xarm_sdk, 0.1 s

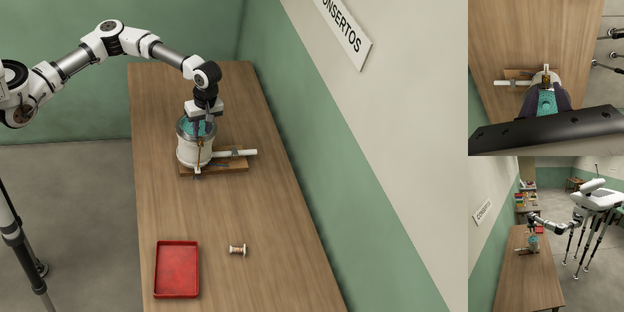R 728 -235 255, 0 1 -100, -99 14 0, 30. Base. Camera 182 -1041 1200, 45 52 -73, 83 -54 13
arm.set_servo_cartesian([727.5, -234.6, 254.9, -179.8, 0.6, -98.3])
arm.set_gripper_position(228)
base.move(0.0, 0.0, 0.0)

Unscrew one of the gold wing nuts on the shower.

arm.set_servo_cartesian([727.2, -234.0, 222.0, -179.8, 0.5, -93.9])
base.move(0.1, 0.1, 0.0)
